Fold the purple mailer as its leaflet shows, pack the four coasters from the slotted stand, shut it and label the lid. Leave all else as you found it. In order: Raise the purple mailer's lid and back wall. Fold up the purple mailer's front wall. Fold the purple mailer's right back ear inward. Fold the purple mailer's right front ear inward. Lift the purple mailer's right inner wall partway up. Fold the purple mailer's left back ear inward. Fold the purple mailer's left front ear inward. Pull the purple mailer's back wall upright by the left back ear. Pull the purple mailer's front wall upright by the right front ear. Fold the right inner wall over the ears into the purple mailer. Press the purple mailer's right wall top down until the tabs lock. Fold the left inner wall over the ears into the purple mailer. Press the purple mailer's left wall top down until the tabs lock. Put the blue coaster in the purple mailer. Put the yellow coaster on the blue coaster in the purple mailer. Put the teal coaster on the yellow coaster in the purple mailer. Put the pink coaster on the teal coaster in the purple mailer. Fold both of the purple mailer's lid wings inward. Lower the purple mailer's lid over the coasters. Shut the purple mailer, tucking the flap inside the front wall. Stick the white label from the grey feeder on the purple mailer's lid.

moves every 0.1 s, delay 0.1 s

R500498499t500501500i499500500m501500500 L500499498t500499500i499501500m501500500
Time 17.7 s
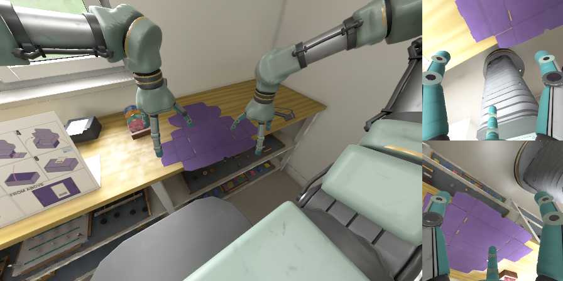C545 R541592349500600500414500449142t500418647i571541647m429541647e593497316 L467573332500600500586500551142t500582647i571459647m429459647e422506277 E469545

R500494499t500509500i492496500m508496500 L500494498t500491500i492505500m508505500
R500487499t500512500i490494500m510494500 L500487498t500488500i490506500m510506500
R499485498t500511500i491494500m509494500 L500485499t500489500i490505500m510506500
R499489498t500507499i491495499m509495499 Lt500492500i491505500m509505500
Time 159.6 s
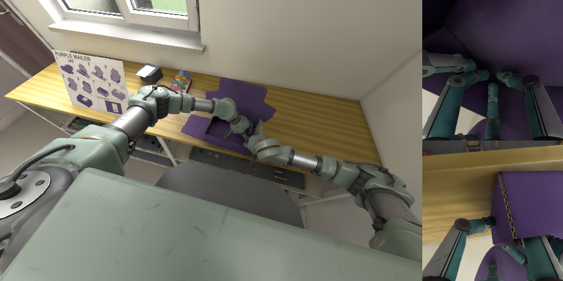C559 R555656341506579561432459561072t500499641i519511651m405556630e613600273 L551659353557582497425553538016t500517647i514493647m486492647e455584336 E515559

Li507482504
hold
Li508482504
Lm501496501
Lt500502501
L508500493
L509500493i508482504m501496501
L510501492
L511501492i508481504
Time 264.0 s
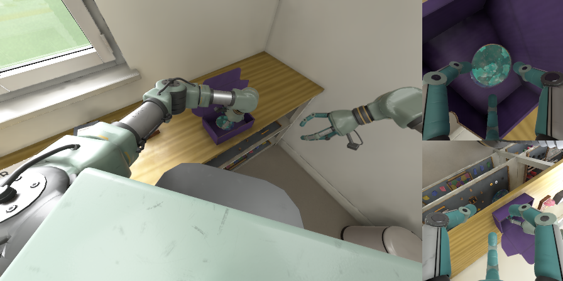C559 R600622331444582513422442525062t500461647i534520646m466519646e640563254 L524647373479591535453459578077t500547647i541476647m460477647e468576337 E515559

L501464496
L501474497
hold
hold
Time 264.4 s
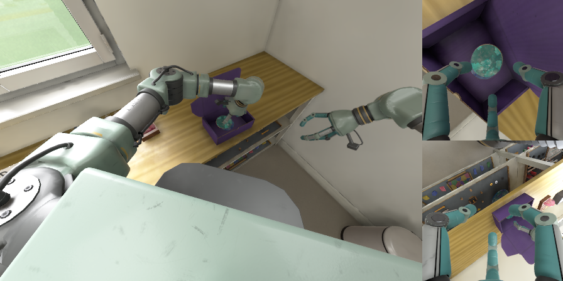C559 R600622331444582513422442525062t500461647i534520646m466519646e640563254 L524637372479591535453459578077t500547647i541476647m460477647e468569339 E515559

hold
hold
L480495487499500500500t500492500i493504500m507504500
L463491474497499499500t500488500i490506500m510506500
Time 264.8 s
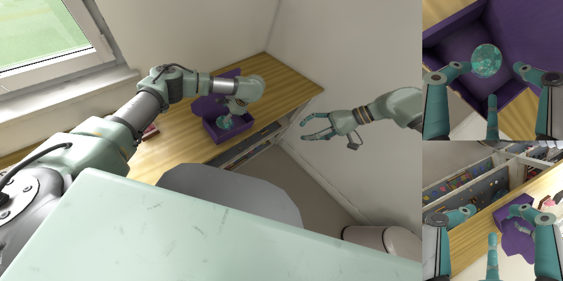C559 R600622331444582513422442525062t500461647i534520646m466519646e640563254 L523636371479591535453460579074t500545647i539477647m461477647e467569339 E515559

L448487465494498499500t500488500i489506500m511506500
L445487463492497498500t500488500i489506500m511506500
L444487464491497498500t500498499i497502499m503502499
L443489466491497498500t500494499i493505498m508505498
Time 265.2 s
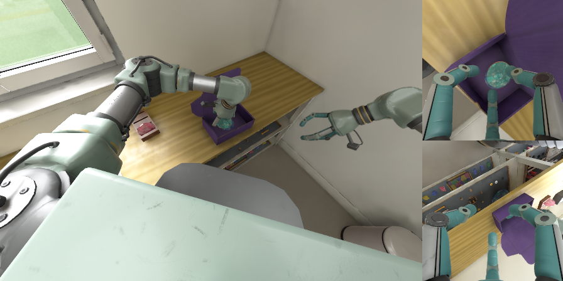C559 R600622331444582513422442525062t500461647i534520646m466519646e640563254 L506632359481594528451466580046t500531646i527484647m473484647e448564342 E515559

L441490471491497499500t500498500i498501500m501501500
L439492476491497499500t500495500i494503499m505503499
L436493485491496499500t500499501i499501501m501501501
L435494493491496498500t500498499i497502499m504502499
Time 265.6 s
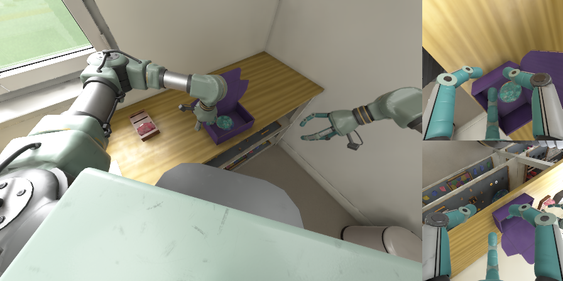C559 R600622331444582513422442525062t500461647i534520646m466519646e640563254 L485630350482597517447475581037t500527646i523487646m477487646e427560339 E515559

L434495502491497498500t500493498i492505497m509505497
L434495507491497498500t500499500i500500501m499500500
L434495510491497499500
L435495511491497499500i504498502m495497502
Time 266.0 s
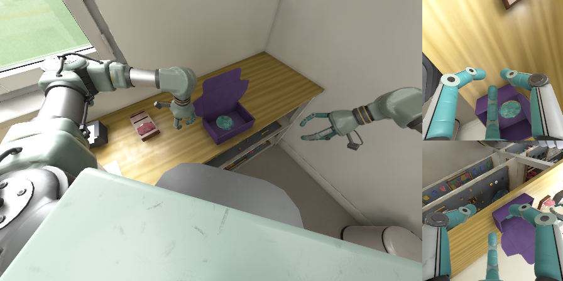C559 R600622331444582513422442525062t500461647i534520646m466519646e640563254 L463628352484598506444486581033t500525646i521488646m479488646e406559330 E515559

L436495511491497499500i502499500
L436495512492497499500
L435495512492497498500
L435495511493498498500
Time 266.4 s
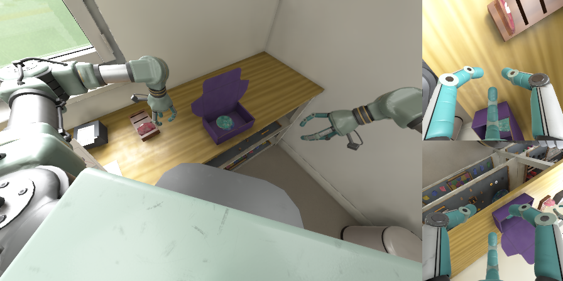C559 R600622331444582513422442525062t500461647i534520646m466519646e640563254 L441627356485599495441495580036t500526646i523487646m477487646e391558321 E515559

L435495511494498499500
L439495510
L457495507
hold
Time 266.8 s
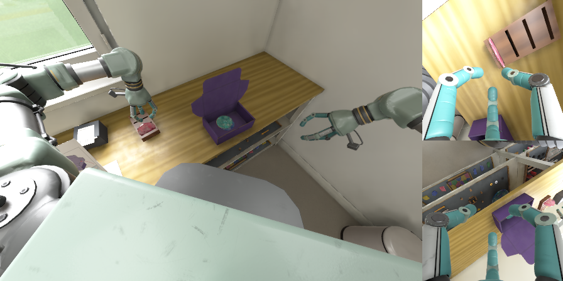C559 R600622331444582513422443525062t500461647i534520646m466519646e641563254 L421626359487599489439500579036t500526646i523487646m477487646e383557312 E515559

L495498500
hold
hold
hold
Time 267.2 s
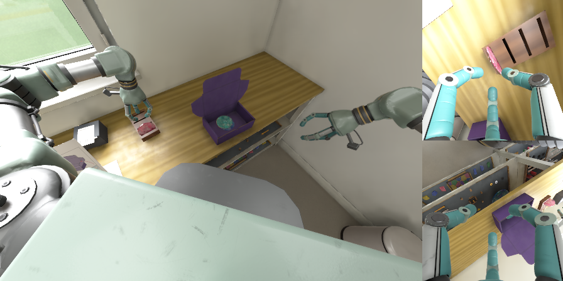C559 R600622332444582513422442525062t500461647i534520646m466519646e640563254 L419626359486598489439500579036t500526646i523487646m477487646e382557312 E515559

hold
hold
L501499499
hold
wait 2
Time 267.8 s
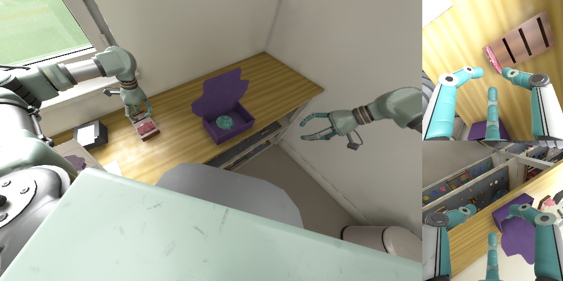C559 R600622331444582513422442525062t500461647i534520646m466519646e640563254 L419626360486598490439500579036t500526646i523487646m477487646e382557312 E515559

hold
L498515498500501500500
L497530497
L496539496
L497537497
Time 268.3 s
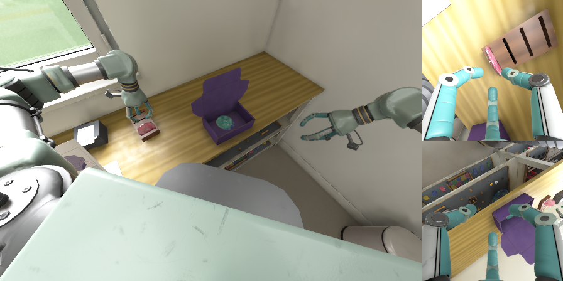C559 R600622332444582513422442525062t500461647i534520646m466519646e640563254 L419632359486598489440500580036t500526646i523487646m477487646e383560312 E515559

L498533497
L498530497
L498520497
L499510498
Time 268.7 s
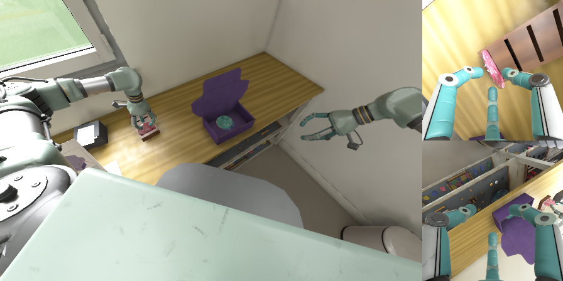C559 R600622331444582513422443525062t500461647i534520646m466519646e641563254 L418644358486598489440500580036t500526646i523487646m477487646e384565312 E515559

hold
L500499499
hold
Lt500497500i497502500m503502500
Lt500496500i496502500m504502500
Lt500496500i496502500m504502500
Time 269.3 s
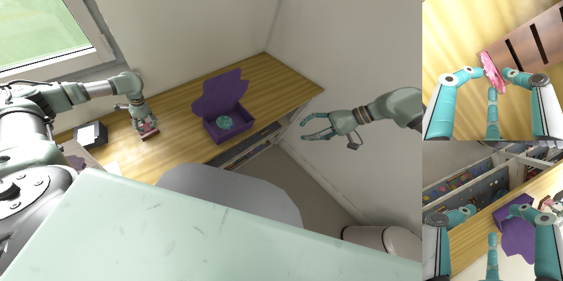C559 R600622331444582513422442525062t500461647i534520646m466519646e640563254 L418646358486598490440500580033t500524646i522488646m478488647e384565312 E515559

Lt500496500i496502500m504502500
Lt500496500i496502500m504502500
Lt500496500i496502500m504503500
Lt500496500i496502500m504503500
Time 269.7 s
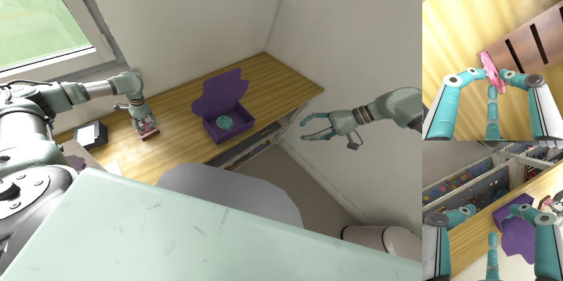C559 R600622331444582513422442525062t500461647i534520646m466519646e640563254 L418646358486598490440500580023t500519646i517490647m483490647e384565312 E515559

Lt500496500i496502500m504503500
Lt500496500i496503500m505502500
Lt500496500i496503500m505502500
Lt500498500i496503500m505503500
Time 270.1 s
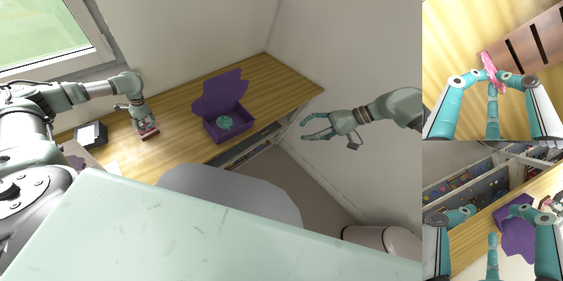C559 R600622331444582513422442525062t500461647i534520646m466519646e640563254 L418646358486598490440500580013t500515646i513493647m488493647e384565312 E515559

Lt500501500i495503500m500501500
Li494503499
Li494504499m499500499
Li494504499
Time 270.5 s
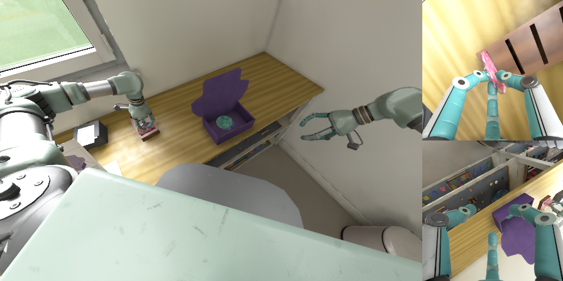C559 R600622331444582513422442525062t500461647i534520646m466519646e640563254 L418646358486598490440500580010t500516647i509494647m489493647e384565312 E515559

Lt500495498i494504496m507504497
Lt500491496i490506493m512507494
Lt500487494i488508490m514508492
Lt500489494i488508491
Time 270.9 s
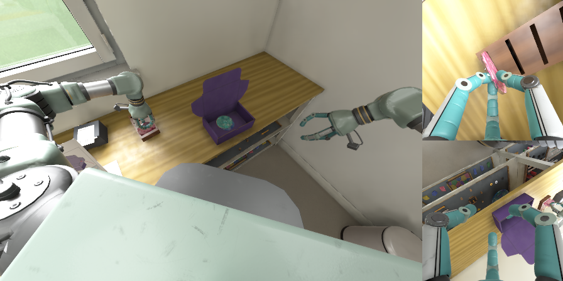C559 R600622331444582513422442525062t500461647i534520646m466519646e640563254 L418646358486598490440500580004t500515646i505496646m493495645e384565312 E515559

Lt500489495
hold
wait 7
L500497499
L500490499
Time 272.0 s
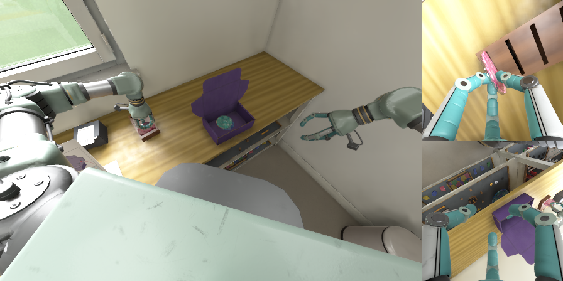C559 R600622331444582513422443525062t500461647i534520646m466519646e641563254 L418646358486598490440500580003t500514646i505495646m493495645e384565312 E515559

L500481499
L500474499
L500470499
L500463499
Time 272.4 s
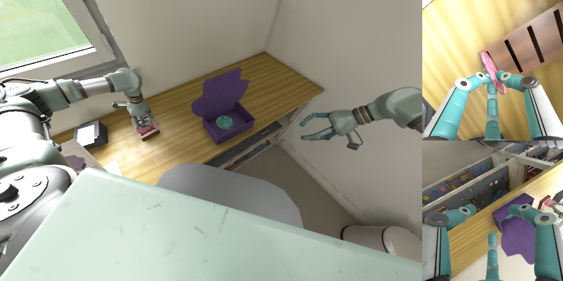C559 R600622331444582513422443525062t500461647i534520646m466519646e641563254 L418641358486598490440500580003t500514646i505495646m493495645e383563311 E515559

L500454499i489509492
L500447499
L500447499
L500462499i489508492
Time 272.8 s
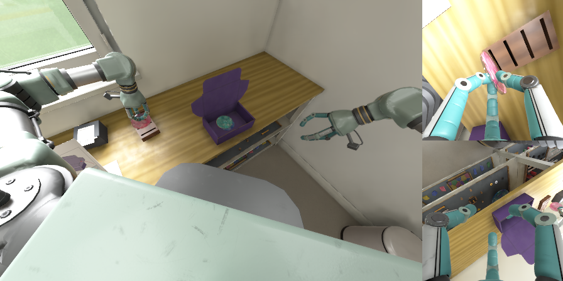C559 R600622331444582513422443525062t500461647i534520646m466519646e641563254 L418625358486599490440500580003t500514646i505496646m494495645e381556310 E515559

L500480499
hold
L500498499
hold
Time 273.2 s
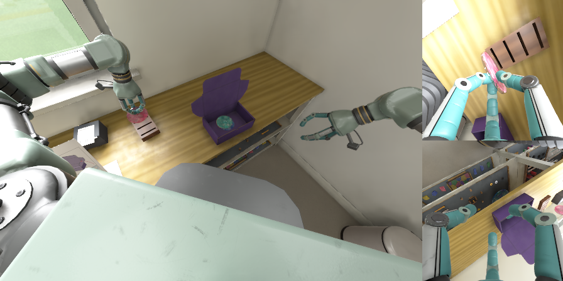C559 R600622331444582513422442525062t500461647i534520646m466519646e640563254 L418618358486598490440500580003t500514646i505496645m494496645e381554310 E515559

L504498498
L522496494502501500500
L543494489504501501500
L559492485507502502500
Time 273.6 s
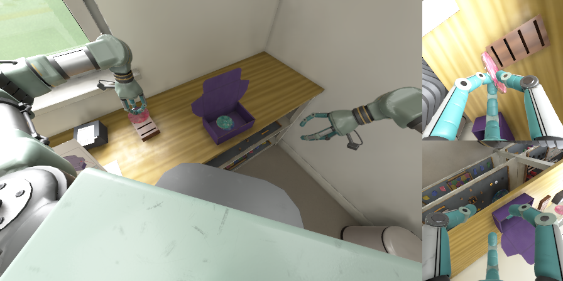C559 R600621331444582513422443525062t500461647i534520646m466519646e641563254 L424617357486599492440498580003t500514646i505496645m494496645e383554312 E515559

L564491484509502503500
L565491484510503503500
L565492484510503503500
L565493486511503503500
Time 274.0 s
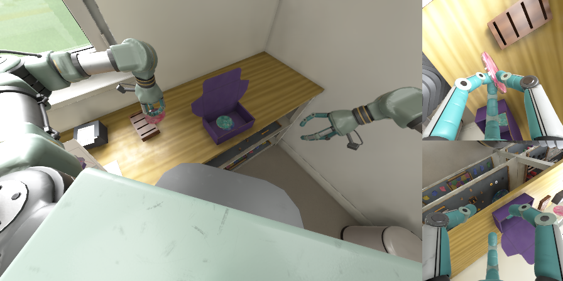C559 R600622331444582513422442525062t500461647i534520646m466519646e640563254 L446614353482598503443487581003t500514646i505496645m494496645e392552322 E515559

L565495489511503503500
L566497494511503503500
L566500498510503502500
L566502502510503502500
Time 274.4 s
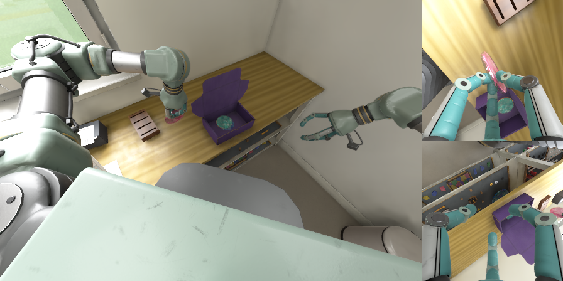C559 R600622331444582513422443525062t500461647i534520646m466519646e640563254 L469614351478596517447474581003t500514646i505496645m494496645e412549334 E515559

L565503505510503502500
L564506509511503503500
L562508512511503503500
L560512518511503503500e569516508
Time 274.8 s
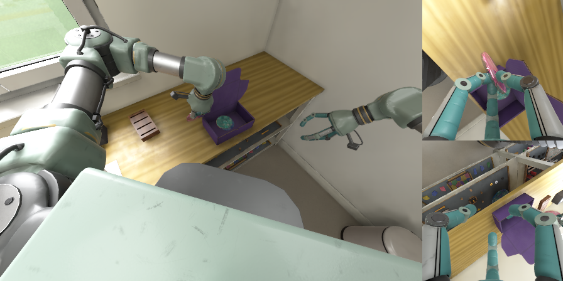C559 R600622331444582513422442525062t500461647i534520646m466519646e640563254 L491616354476592529451462579003t500514646i505496645m494496645e437548342 E515559

L557515522511503502500
L555518527511503502500
L553520529511503502500
L552521531508502502500
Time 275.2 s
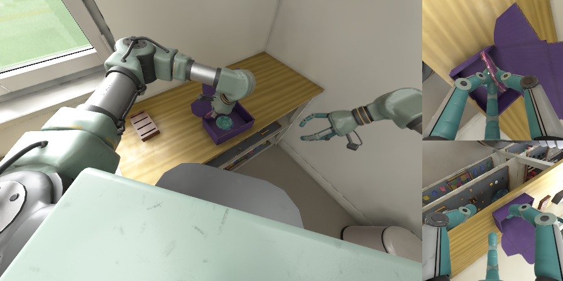C559 R600622331444582513422442525062t500461647i534520646m466519646e640564254 L511623363473587541455451575003t500514646i505496645m494496645e458556342 E515559

L548521530505502501500
L531524524
L511528518
L496531513
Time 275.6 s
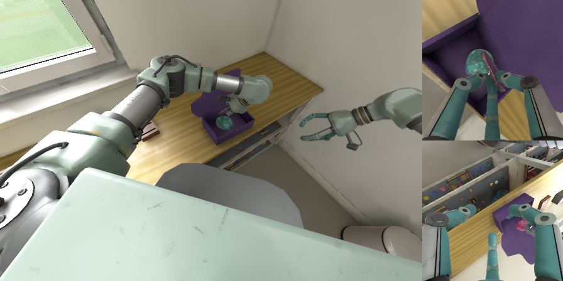C559 R600622331444582513422442525062t500461647i534520646m466519646e639564254 L524631373473585545457447573003t500514646i505496645m494496645e471566339 E515559

L490531511
L492524508
L494517506
L496511504
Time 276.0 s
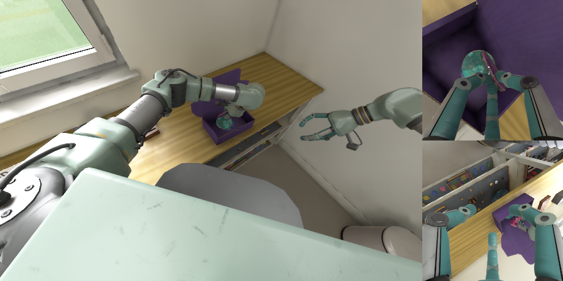C559 R600622331444582513422442525062t500461647i534520646m466519646e640564254 L522641376473585545457447573003t500514646i505496645m494496645e470573337 E515559

L497509502
L497505501
hold
hold
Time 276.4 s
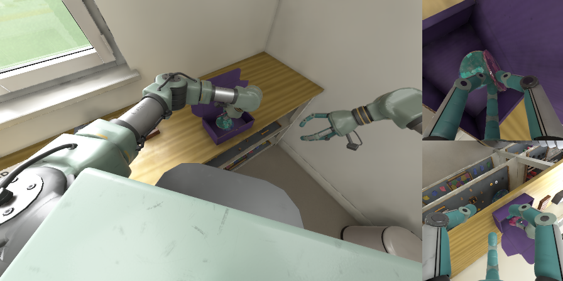C559 R600622331444582513422442525062t500461647i534520646m466519646e640564254 L521643377473585545457447573003t500514646i505496645m494496645e470575337 E515559

hold
hold
hold
Lt500494498i494504497m505504497
L499498498t500501500i499500500m501500500
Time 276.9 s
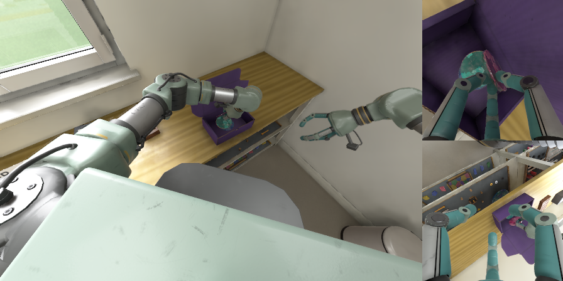C559 R600622331444582513422442525062t500461647i534520646m466519646e640564254 L521643377473585545457447573003t500514646i505496645m494495645e470575337 E515559

L500499497t500502500i501499500m499499500
L501501496499500499500t500503500i502499500m498499500
L502504494498500498500t500503499i503499499m497499499
L503507493497500498500t500507500i510495500m492496500
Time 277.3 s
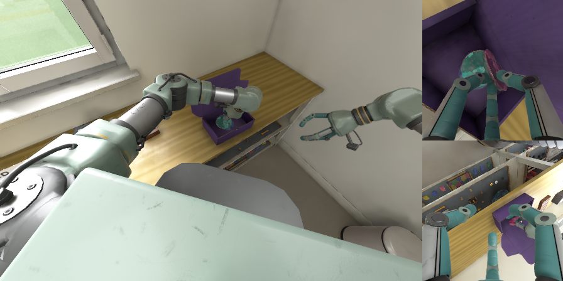C559 R600622331444582513422442525062t500461647i534520646m466519646e640564254 L522644376474585545457448573008t500517647i507494646m492494645e470575337 E515559

L503510491496500497500t500515500i518491500m484492501
L503513491495500497500t500521501i523488501m478488502
L503514492495500497500t500524500i525487501m475487501
L502515494495500497500t500514499m482490500
